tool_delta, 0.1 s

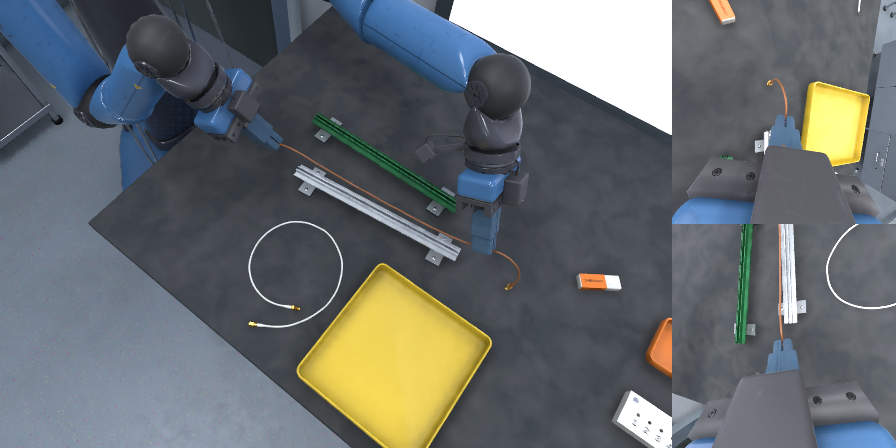R -102 631 458, 54 84 -3, -39 22 -89, 1. L 216 620 274, 10 84 -53, -61 -37 -70, 1. Camera 705, 1 90 44, 100 -1 0

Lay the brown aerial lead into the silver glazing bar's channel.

R496500498500499500499 L500500500500500500499
